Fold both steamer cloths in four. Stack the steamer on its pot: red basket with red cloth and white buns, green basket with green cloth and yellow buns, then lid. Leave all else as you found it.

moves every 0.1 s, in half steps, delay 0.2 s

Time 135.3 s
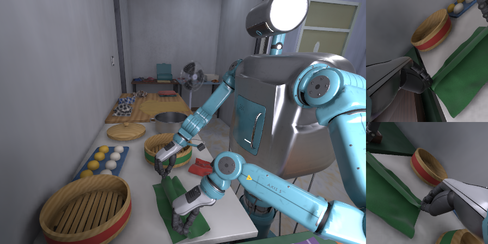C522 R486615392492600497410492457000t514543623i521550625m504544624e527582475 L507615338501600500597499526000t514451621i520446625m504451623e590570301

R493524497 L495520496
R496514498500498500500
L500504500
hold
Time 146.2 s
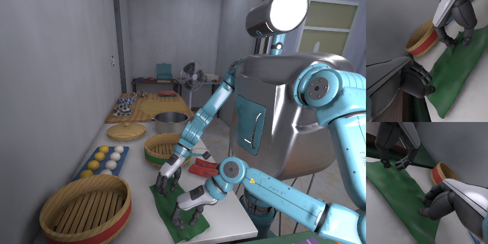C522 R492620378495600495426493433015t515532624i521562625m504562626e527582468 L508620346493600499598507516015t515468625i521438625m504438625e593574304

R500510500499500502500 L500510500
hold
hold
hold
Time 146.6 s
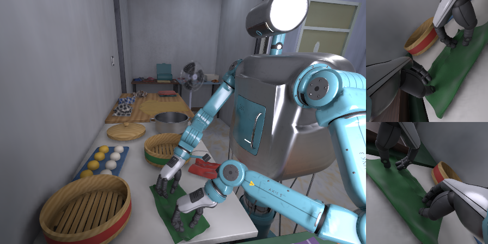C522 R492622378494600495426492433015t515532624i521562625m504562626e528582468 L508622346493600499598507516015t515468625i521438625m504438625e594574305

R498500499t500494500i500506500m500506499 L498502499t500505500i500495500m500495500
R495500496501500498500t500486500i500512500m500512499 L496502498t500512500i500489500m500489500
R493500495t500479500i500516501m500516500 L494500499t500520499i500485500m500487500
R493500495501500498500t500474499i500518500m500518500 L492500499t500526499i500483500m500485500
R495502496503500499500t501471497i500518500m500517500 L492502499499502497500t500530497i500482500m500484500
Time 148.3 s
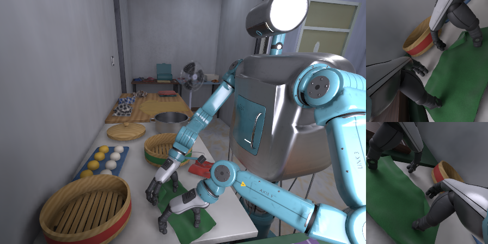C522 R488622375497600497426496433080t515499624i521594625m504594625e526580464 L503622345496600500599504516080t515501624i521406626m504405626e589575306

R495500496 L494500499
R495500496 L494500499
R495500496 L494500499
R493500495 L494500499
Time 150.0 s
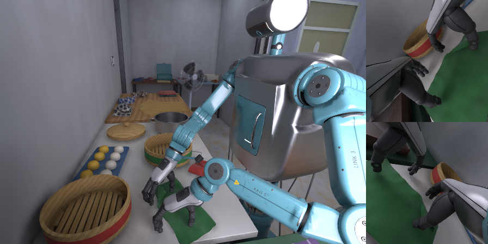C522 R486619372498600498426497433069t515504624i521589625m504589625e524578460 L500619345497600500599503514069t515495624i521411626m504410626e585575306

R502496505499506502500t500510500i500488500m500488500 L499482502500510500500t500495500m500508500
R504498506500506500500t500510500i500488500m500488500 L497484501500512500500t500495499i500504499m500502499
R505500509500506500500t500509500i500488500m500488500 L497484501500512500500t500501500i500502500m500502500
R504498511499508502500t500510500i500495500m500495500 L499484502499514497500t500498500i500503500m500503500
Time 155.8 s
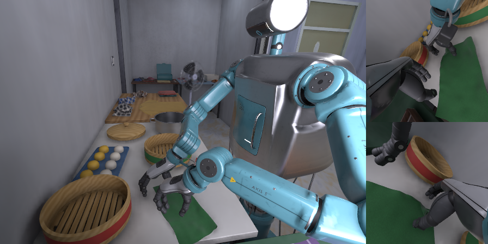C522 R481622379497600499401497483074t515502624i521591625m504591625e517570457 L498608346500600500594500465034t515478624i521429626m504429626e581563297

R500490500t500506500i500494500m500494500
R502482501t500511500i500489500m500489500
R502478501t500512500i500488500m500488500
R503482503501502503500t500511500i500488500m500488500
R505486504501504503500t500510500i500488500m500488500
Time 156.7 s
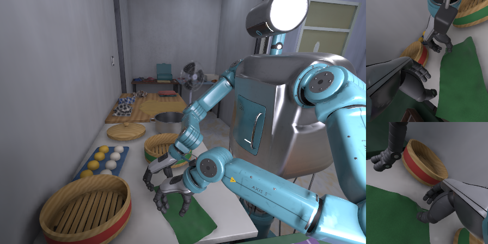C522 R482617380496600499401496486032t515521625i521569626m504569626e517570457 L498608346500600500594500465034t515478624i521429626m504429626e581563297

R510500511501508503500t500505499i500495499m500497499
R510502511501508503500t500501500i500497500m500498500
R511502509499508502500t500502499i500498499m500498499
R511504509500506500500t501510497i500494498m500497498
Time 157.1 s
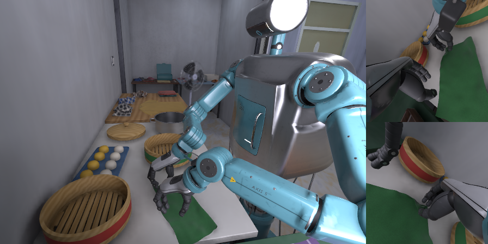C522 R484617382494600499401494492016t515531624i521561625m504562625e517571458 L498608346500600500594500465034t515478624i521429626m504429626e581563297

R509504508502506501500t500501500i500499500m501500500
R507506505t500504499i500498500m500499500
R504508502499502502500t500506499i500496499m500498500
R502510501t499497501i500503501m500501501
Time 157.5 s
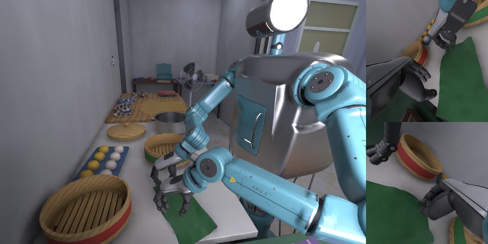C522 R486618384493600500400493497009t516535623i521558624m504560624e519572459 L498608346500600500594500465034t515478624i521429626m504429626e581563297

R501512503m500502501
R500512500
R500512500
R500512500
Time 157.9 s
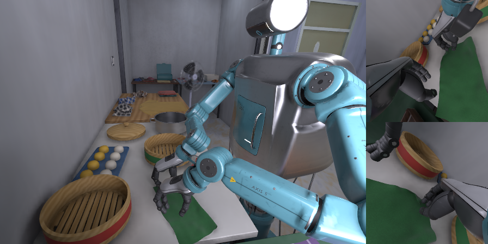C522 R487620385493600499400493497012t515533624i521561625m504561625e519573459 L498608346500600500594500465034t515478624i521429626m504429626e581563297

R500512500
R500506500499500502500
hold
R500500500
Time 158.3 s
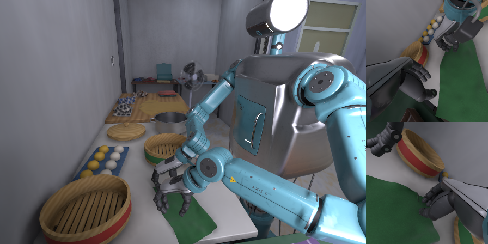C522 R487622385493600500400493497014t515532624i521561626m504561625e520574459 L498608346500600500594500465034t515478624i521429626m504429626e581563297

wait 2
Rt501500500
R498500499501500498500t501494500i500506500m500506500
R496502500502500496500t501488500i500511500m500511500
R492502499500500496500t500482500i500516500m500513500
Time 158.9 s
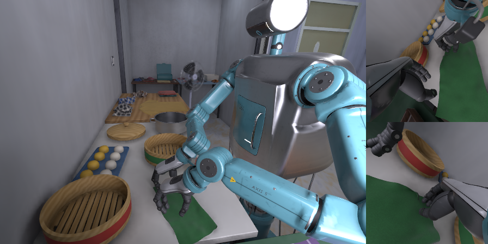C522 R487622385492600499400492497015t515532624i521562626m504562625e520574459 L498608346500600500594500465034t515478624i521429626m504429626e581563297

R491502500500500496500t500476500i500517500m500515500
R493502501t500472498i500518500m500516500
R493502501t500474497i500514500m500516500e492492499
R491502500501500498500t500481497
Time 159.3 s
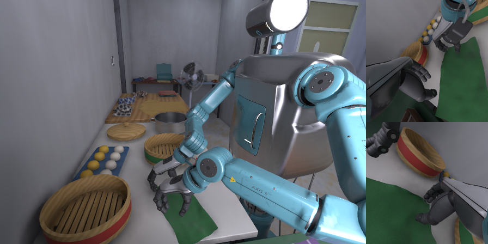C522 R485622384495600500400495497052t515512624i521580626m504578626e520574459 L498608346500600500594500465034t515478624i521429626m504429626e581563297

R492500499t500491499
R492498499t500506502
R492498499t500512503
R491500500t500511502
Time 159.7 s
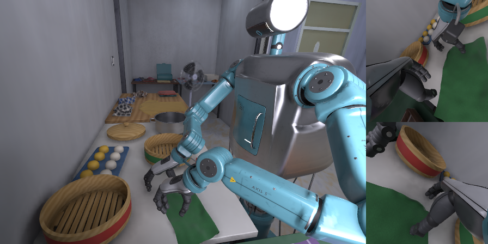C522 R484623384496600500400496497086t515490622i521591626m504591626e519572459 L498608346500600500594500465034t515478624i521429626m504429626e581563297

R493500501
R493500501501500498500t500503500
R492500499t500503500
R492500499
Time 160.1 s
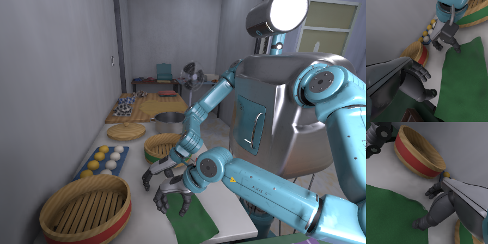C522 R482622385496600500400496497075t515501624i521591626m504591626e518572458 L498608346500600500594500465034t515478624i521429626m504429626e581563297

R494500499t500501500
R493500501t500499500
R491500500498500499500t500499500
R492500499
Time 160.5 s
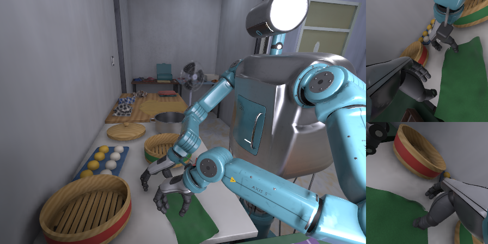C522 R481622384497600500400497497073t515503624i521591626m504591626e518571458 L498608346500600500594500465034t515478624i521429626m504429626e581563297

R494500499
R494500499
R493500501
R494500499
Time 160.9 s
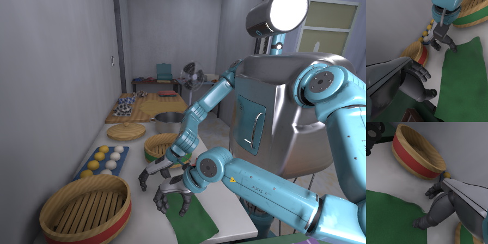C522 R479622384497600500400497497073t515502624i521591626m504591626e518571458 L498608346500600500594500465034t515478624i521429626m504429626e581563297

hold
hold
hold
R502482501500490500500t500503500i500499500m500497500 L502498501500504500500i500501500m500501499
R504464502500478500500t500508500i500493500m500492500 L502498501500508500500t500499500
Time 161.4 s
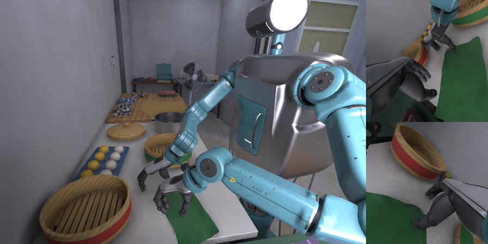C522 R478622384497600500400497497073t515502624i521591626m504591626e517571458 L498608346500600500594500465034t515478624i521429626m504429626e581563297

R504460502501472503500t500512500i500490500m500488500 L502498501500510500500i500501500
R504468500499470502500t500512500i500490500m500488500 L502498501500510500500
R504480500500470500500t500511500i500490500m500488500 L504500502500510500500
R503488499500470500500t500510500i500488500m500494500 L503500503500510500500
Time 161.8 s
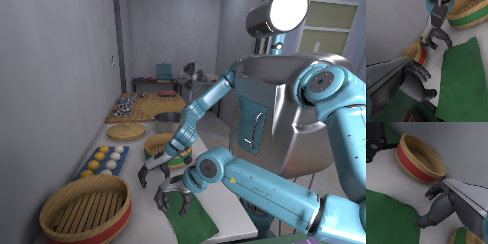C522 R479617384497600499401497485060t515509624i521585626m504584626e515569462 L498608347500600500592500461032t515477624i521430626m504430625e581562296

R503492499500468500500t500508500i500494500m500494500e484486526 L502500505501510498500
R504492500500468500500t500502500i500494500m500496500e484484528 L502500505500512500500
R504494502501468498500i500498500m500499500 L503500508500512500500
R504494502501466498500t500503499i500494499m500498499 L503500508500510500500
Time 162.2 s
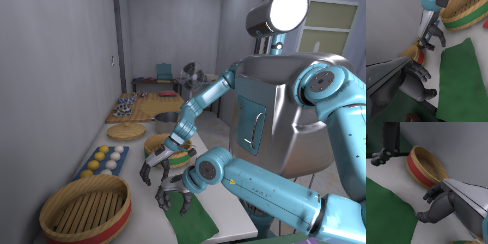C522 R480614384496600499407496463036t515521625i521572626m504573626e512567467 L499608347500600500589500454032t515477624i521430626m504430625e580561296

R504494500501466498500t500502500i500499500m500499500 L502500512500510500500
R504494500500464500500t500503499i500498499m500498499 L503500514500512500500
R504496502498464499500t499500500i500502500m500499500 L504500515500512500500
R504496502498464499500 L504500517500512500500
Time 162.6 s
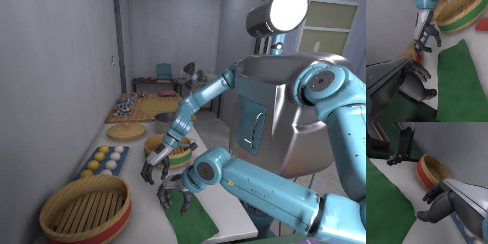C522 R480612384497600499418497442030t515524624i521568625m504570625e509564473 L500608349500600500585500447032t515477624i521430626m504430625e580561296

R504496502501462498500m500501500 L503500519500512500500
R504496500501462498500 L502502520500512500500
R504498502501462498500 L502502520500514500500
R504498502501462498500e485474509 L504502521500514500500
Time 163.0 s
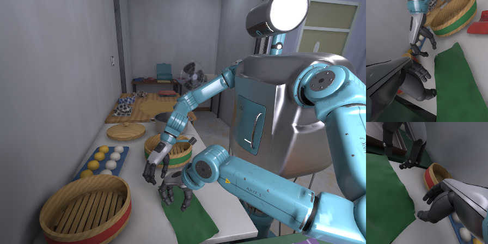C522 R481611384498600498437497423030t515524624i521570625m504569625e507561477 L500608352500600500580500440032t515477624i521430626m504430625e578561297

R504500500501462498500 L503500523501514498500
R504498500500462500500 L504500526501514498500
R504500500500462500500 L504502526500514500500
R504500502500462500500 L505502528500516500500
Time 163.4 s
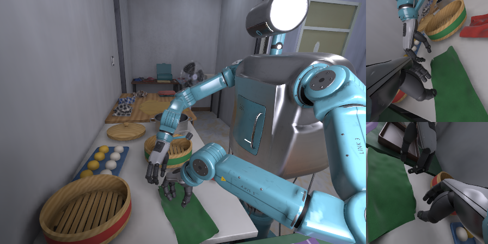C522 R482611385499600498460498408031t515524624i521570625m504570625e505556479 L501608357500600500574500432032t515477624i521430626m504430625e576562298

R504500500500462500500 L505502533500518500500
R504500500503460499500 L506502537500518500500
R504502500503460499500 L508504543500520500500
R504502500502462501500 L508504547500520500500
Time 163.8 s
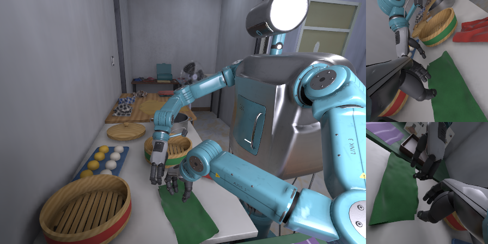C522 R483611385500600498486498401031t515524624i521570625m504570625e503553478 L502608363500600500565500424032t515477624i521430626m504430625e573564300

R504502500500464500500 L506506551502520501500
R504502500500466500500 L506506553502518501500
R504504500500468500500 L506508553500516500500
R504504500502472501500 L504506552500514500500
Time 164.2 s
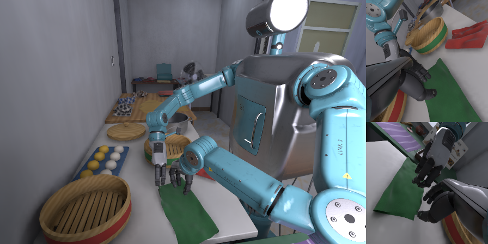C522 R484611385500600499513499401031t515524624i521570625m504570625e503553475 L503609372500600500554500416032t515477624i521430626m504430625e568567304

R503504499502476501500 L501508553500512500500
R501506498502478501500 L499510552500508500500
R503508499500482500500 L497514553500504500500
R503510499500486500500 L496516550500504500500
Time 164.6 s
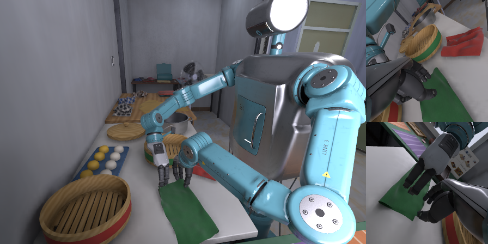C522 R485612385500600500533500406031t515524624i521570625m504570625e503553470 L504611383500600500545500411032t515477624i521430626m504430625e563570310

R503506499500492500500 L498510534
L499504513
R500500500
hold
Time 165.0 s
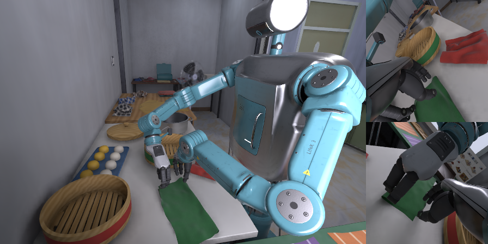C522 R485614384500600500543500410031t515524624i521570625m504570625e504554467 L504614393500600500542500409032t515477624i521430626m504430625e559573317

hold
R500508500 L500506500
R500516500498500499500 L501514498
R500522500 L501522498
R500524500498500499500e503508497 L502526496
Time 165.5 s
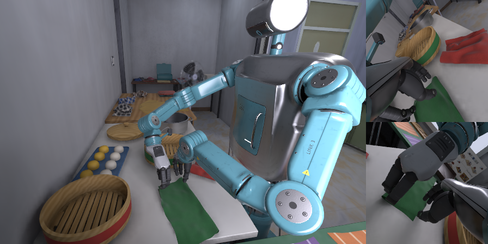C522 R485615384500600500543500410031t515524624i521570625m504570625e504554467 L504615393500600500542500409032t515477624i521430626m504430625e559573317

R503526499498500499500e504508495 L502526496502500501500
R500526500496500498500e507510494 L502526496
R502524501 L501524498
R502520501498500499500 L501518498
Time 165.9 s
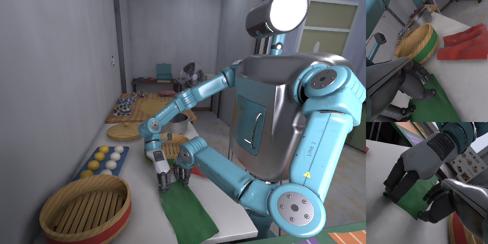C522 R486620384501600498543498410031t515524624i521570625m504570625e505556466 L504620392500600501542501409032t515477624i521430626m504430625e560575317

L500510500
hold
hold
Rt501500500
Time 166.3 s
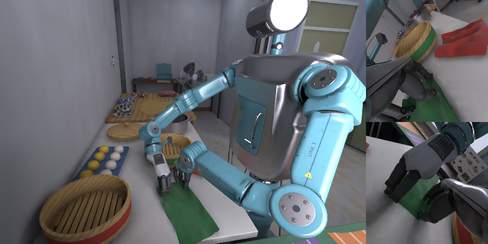C522 R486623384501600497543497410031t515524624i521570625m504570625e506558465 L504623392499600501542501409032t515477624i521430625m504430625e562576318

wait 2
Rt500500501
Ri500499500
R500504500t501508499i500495499m500498500 Lt500496500i500505500m500504500
Rt502518495i499488497m500494498
Rt502527491i499483495m500490497 Lt500496500i500505500m500504500
R500502500t499500501i500500501m500497501 Lt500496500i500506500m500504500
Rt499493504i501503503m500499502 Lm500504500
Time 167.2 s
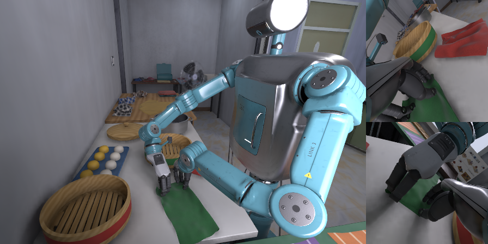C522 R486623384501600497543497410014t516535622i521562624m504567624e506558465 L504623392499600501542501409025t515474624i521434625m504433625e562576318

Rt499491505i501503503m500499502 Lt500496500i500506500m500504500
Rt500498502i500498501m500496501 Lt500496500i500506499m500504500
Rt500502501i500495500m500495500 Li500506500m500504500
Rt500503501i500494500m500495500 Lt500496500i500505500m500504500
